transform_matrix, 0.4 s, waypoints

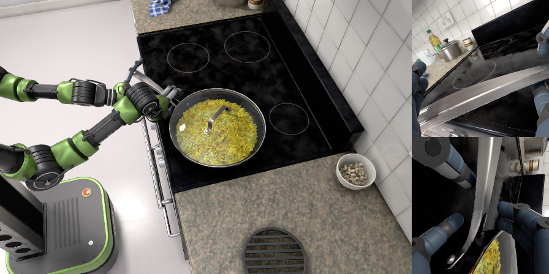R 650 51 953, 61 62 -50, 38 32 87, 42, tips 0 -30 146, 12 29 147, -12 29 147. L 583 140 984, 89 46 -2, 38 -78 -50, 126, tips 0 75 145, 12 -74 147, -12 -74 147. Camera 549 -731 1901, 15 53 -84, 97 -26 1
right matrix: -0.694 0.383 0.610 0.650 0.719 0.321 0.616 0.051 0.040 0.866 -0.498 0.953; gripper: 0.042; thumb: 0.000 -0.030 0.146; index: 0.012 0.029 0.147; middle: -0.012 0.029 0.147
left matrix: 0.247 0.384 0.890 0.583 -0.435 -0.777 0.455 0.140 0.866 -0.499 -0.025 0.984; gripper: 0.126; thumb: 0.000 0.075 0.145; index: 0.012 -0.074 0.147; middle: -0.012 -0.074 0.147

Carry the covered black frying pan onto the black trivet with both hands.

right matrix: -0.687 0.386 0.615 0.654 0.725 0.318 0.611 0.054 0.040 0.866 -0.498 0.950; gripper: 0.043; thumb: 0.000 -0.030 0.145
left matrix: 0.248 0.383 0.890 0.587 -0.435 -0.777 0.455 0.143 0.866 -0.500 -0.026 0.983
